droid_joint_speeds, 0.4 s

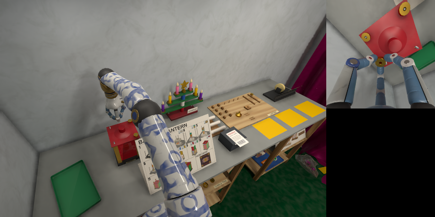R joints 5 62 29 39 -25 83 -102, 692 50 255, 0 -1 -100, -42 91 -1, 19, tips 0 -17 147, 16 9 147, -16 9 146. Torso joints 580. Base. Camera 16 114 857, 68 -34 -65, -45 -89 0

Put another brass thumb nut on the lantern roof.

[0.00, 0.00, 0.00, 0.00, 0.00, 0.00, 0.00, 0.97, 0.000, 0.000, 0.000, 0.000, 0.000, 0.000, 0.000, 0.000, 0.000, 0.000, 0.000, 0.075, 0.000]
